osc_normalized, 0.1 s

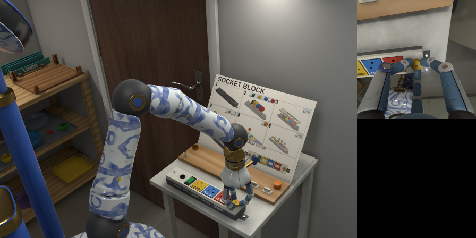R 467 -20 55, 0 0 -100, -37 -93 0, 18, tips 0 -18 147, 15 8 146, -13 10 146. Base. Camera -102 -731 934, 41 75 -52, 84 -53 -10

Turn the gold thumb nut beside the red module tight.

[0.000, 0.000, 0.000, 0.001, 0.001, -0.009, 0.98, 0.000, 0.000, 0.000, 0.000, 0.000, 0.000, 0.000, 0.000, 0.000, 0.000, 0.000, 0.000]
